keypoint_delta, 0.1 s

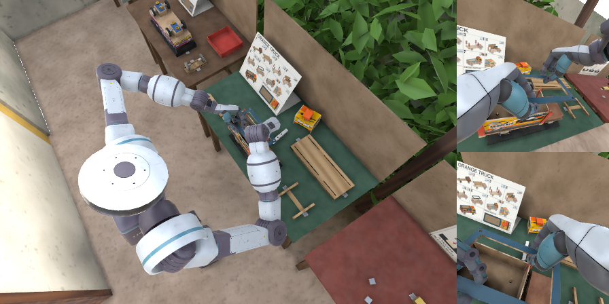R 78 1337 722, -15 96 22, 85 1 53, 3, tips 21 42 153, 24 75 155, 9 56 78. L -58 1336 742, 40 65 -64, -85 1 -52, 3, tips 21 -41 153, 24 -74 154, 9 -55 79. Base. Camera 1574, -8 91 41, 100 9 0

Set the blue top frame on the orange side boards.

R486503518504500503496500498t502515496i503484494m500500500 L490503519503500503495500498t501484495i502514495m500500500 B500500500
